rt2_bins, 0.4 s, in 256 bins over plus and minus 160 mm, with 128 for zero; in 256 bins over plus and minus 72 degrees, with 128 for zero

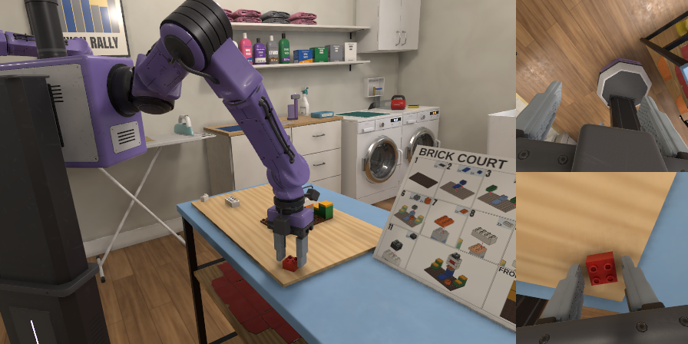R 42 -561 39, 0 0 -100, -36 -93 0, 46. L 479 292 387, 0 0 -100, 0 -100 0, 94. Camera -642 -679 444, 93 25 -27, 24 -97 -6

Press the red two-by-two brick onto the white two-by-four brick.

0 128 127 126 128 128 128 240 128 128 128 128 128 128 0
